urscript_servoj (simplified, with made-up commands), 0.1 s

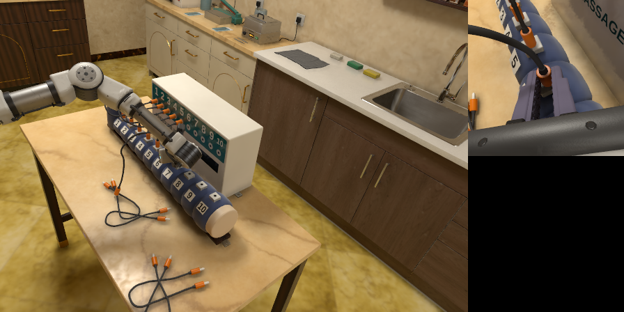R joints -1 104 122 76 -80 -109 37, 808 -124 945, 20 81 -56, 97 -24 0, 14. Torso joints 669. Base. Camera 281 -960 1687, 58 56 -59, 75 -64 13
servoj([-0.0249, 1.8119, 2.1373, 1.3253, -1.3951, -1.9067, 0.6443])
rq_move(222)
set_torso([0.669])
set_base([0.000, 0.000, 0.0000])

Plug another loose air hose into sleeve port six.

servoj([-0.0270, 1.8150, 2.1297, 1.3273, -1.3987, -1.9060, 0.6435])
rq_move(187)
